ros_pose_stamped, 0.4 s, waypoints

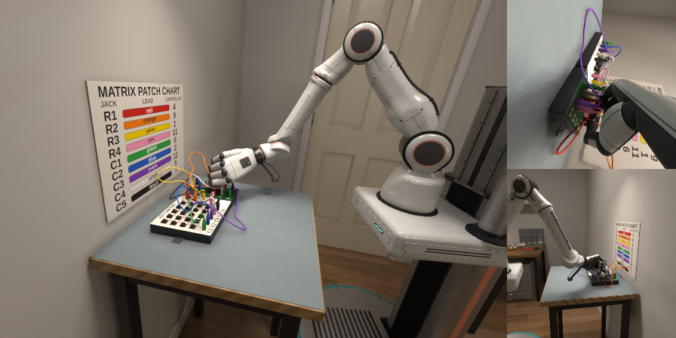R 718 -125 57, 81 -30 -50, 37 93 4, 0, tips 23 53 156, 26 76 159, 9 64 88, -14 62 79, -32 60 72. Base. Camera 557 676 413, 0 -94 -34, -100 -3 9
pose: {position: {x: 0.7178, y: -0.1247, z: 0.0570}, orientation: {x: 0.171, y: 0.849, z: -0.076, w: 0.494}}
gripper: {position: 0.0000}
thumb: {thumb_x: 0.0228, thumb_y: 0.0532, thumb_z: 0.1559}
index: {index_x: 0.0261, index_y: 0.0765, index_z: 0.1587}
middle: {middle_x: 0.0094, middle_y: 0.0640, middle_z: 0.0884}
ring: {ring_x: -0.0144, ring_y: 0.0617, ring_z: 0.0788}
little: {little_x: -0.0317, little_y: 0.0596, little_z: 0.0716}
base: {forward: 0.0000, left: 0.0000, turn_left: 0.000}

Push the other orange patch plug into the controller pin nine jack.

pose: {position: {x: 0.7178, y: -0.1263, z: 0.0561}, orientation: {x: 0.168, y: 0.851, z: -0.084, w: 0.491}}
thumb: {thumb_x: 0.0288, thumb_y: 0.0802, thumb_z: 0.1399}
index: {index_x: 0.0321, index_y: 0.0505, index_z: 0.1397}
middle: {middle_x: 0.0094, middle_y: 0.0637, middle_z: 0.0889}
ring: {ring_x: -0.0146, ring_y: 0.0619, ring_z: 0.0787}
little: {little_x: -0.0310, little_y: 0.0594, little_z: 0.0717}
base: {forward: -0.0002, left: -0.0004, turn_left: -0.001}
